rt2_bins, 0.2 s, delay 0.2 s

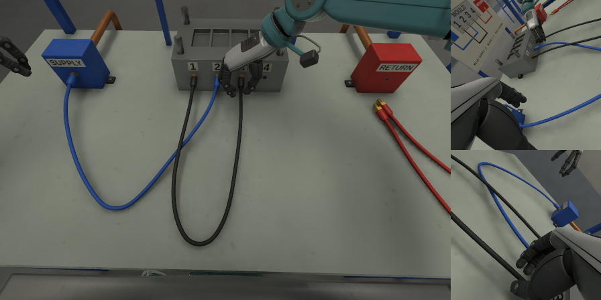R 555 -26 56, 5 0 -100, 0 100 0, 19, tips 15 30 124, 24 64 125, 6 64 125. L 450 420 165, 0 0 -100, -65 76 0, 96, tips 15 12 123, 21 -104 125, 4 -107 125. Base. Head 1 59. Camera 168 1 419, 52 1 -86, 2 -100 0

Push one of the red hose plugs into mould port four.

0 128 128 144 128 128 128 182 128 128 128 128 128 128 128 128 128 128 128 128 128 128 128 0 128 128 128 128 128 128 128 128 128 128 128 128 128 128
